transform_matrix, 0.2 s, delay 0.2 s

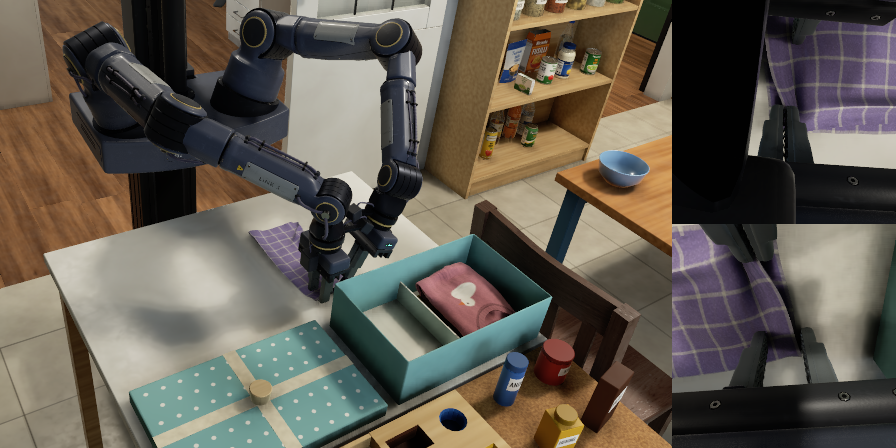R 598 50 13, -3 0 -100, 100 4 -3, 30. L 583 132 25, -3 -39 -92, -100 -3 5, 2. Base. Camera 1465 -562 945, -66 48 -58, 53 84 10
right matrix: -0.043 0.999 -0.029 0.598 0.999 0.043 -0.002 0.050 -0.001 -0.029 -1.000 0.013; gripper: 0.030
left matrix: 0.046 -0.998 -0.033 0.583 -0.920 -0.029 -0.390 0.132 0.389 0.048 -0.920 0.025; gripper: 0.002
base: 0.000 0.000 0.000

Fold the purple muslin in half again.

right matrix: -0.043 0.999 -0.031 0.593 0.999 0.043 -0.002 0.049 -0.001 -0.031 -1.000 0.010; gripper: 0.013
left matrix: 0.046 -0.998 -0.032 0.583 -0.920 -0.029 -0.390 0.132 0.389 0.047 -0.920 0.025
